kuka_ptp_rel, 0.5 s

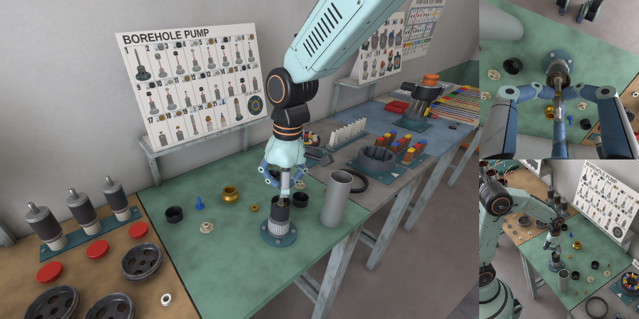R joints 3 12 120 1 40 -83, 382 -17 960, -1 0 -100, 17 99 0, 13, tips 0 -16 132, 11 6 132, -13 7 132. Torso joints 269. Base. Camera 75 308 1336, 70 -46 -55, -57 -82 -3

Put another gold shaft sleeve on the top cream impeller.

PTP_REL {A1 -0.05, A2 4.43, A3 1.30, A4 0.12, A5 -5.74, A6 -0.11}
GRIP(0.0)
